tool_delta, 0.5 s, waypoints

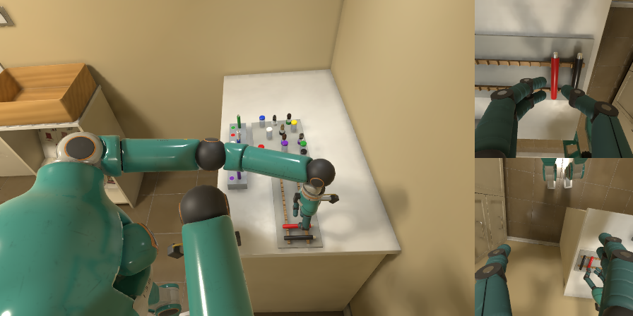R -75 591 218, 0 100 0, -20 0 98, 126, tips 0 -75 146, 12 74 147, -12 74 147. L 137 802 444, -12 99 1, -3 1 -100, 21, tips 0 19 145, 12 -19 147, -12 -19 146. Base. Camera 1670, -6 75 66, 100 7 0

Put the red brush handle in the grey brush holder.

R500501500 L504500536500500498499t500500500i500500500m500500500 B500500500
